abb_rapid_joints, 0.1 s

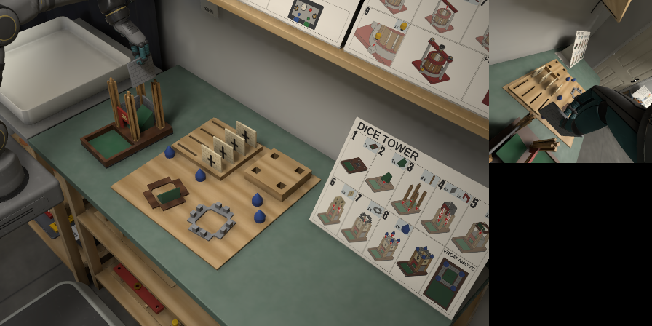R joints -14 22 -5 79 -31 83 103, 516 -17 288, 3 7 -100, 3 -100 -7, 2, tips 12 31 104, 17 45 102, 3 45 102. Torso joints 578. Base. Camera -201 -1159 1119, 51 53 -68, 71 -70 0
MoveAbsJ [-13.7,21.9,-5.4,79.4,-31.2,82.5,102.6], vmax, fine, tool0;
g_MoveTo 1.8;
Set_thumb [12.4,30.8,104.4];
Set_index [17.2,45.4,101.9];
Set_middle [3.2,45.0,101.7];
Set_torso [578.2];
Set_base [0.0,0.0,0.0];

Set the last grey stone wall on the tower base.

MoveAbsJ [-14.5,22.5,-5.3,80.5,-30.9,82.9,105.3], vmax, fine, tool0;
g_MoveTo 0.0;
Set_thumb [12.8,37.9,102.2];
Set_index [17.1,41.9,100.4];
Set_middle [3.6,43.0,100.7];
Set_base [0.0,0.1,0.0];
